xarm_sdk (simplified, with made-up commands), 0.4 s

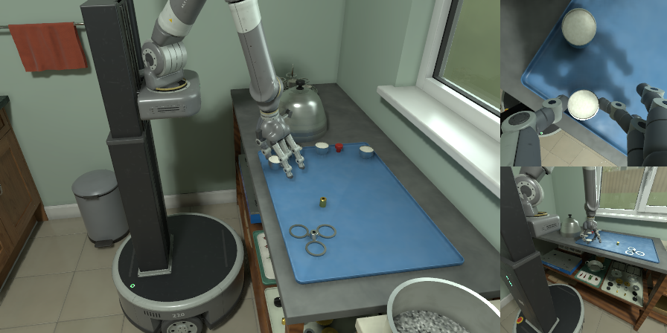R 410 -161 828, 14 10 -99, 56 -83 0, 46, tips 0 -36 176, 30 95 176, 0 33 178, -30 95 176. Base. Camera 178 -1257 1508, 11 84 -54, 99 -14 -2
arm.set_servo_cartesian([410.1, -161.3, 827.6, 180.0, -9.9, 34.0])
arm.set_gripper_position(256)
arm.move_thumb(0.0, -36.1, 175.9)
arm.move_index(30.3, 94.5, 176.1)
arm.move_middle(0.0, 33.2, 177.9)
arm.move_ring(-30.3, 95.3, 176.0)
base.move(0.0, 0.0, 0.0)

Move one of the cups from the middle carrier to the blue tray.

arm.set_servo_cartesian([410.2, -161.4, 822.5, 179.9, -9.9, 34.0])
arm.set_gripper_position(175)
arm.move_thumb(0.0, -25.4, 172.9)
arm.move_index(30.3, 95.0, 175.9)
arm.move_middle(0.0, 17.3, 174.0)
arm.move_ring(-30.3, 95.2, 176.0)
